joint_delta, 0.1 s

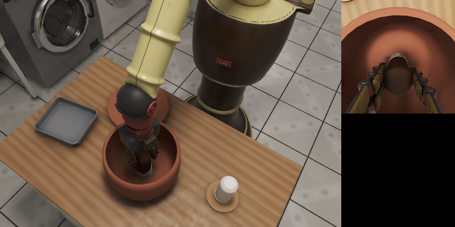R joints 7 42 23 77 0 38 -73, 689 -84 108, 0 0 -100, 91 -40 0, 48. Torso joints 355. Camera 989 115 864, -52 -21 -83, -42 91 4

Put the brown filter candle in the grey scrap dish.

R502500501497505506237491
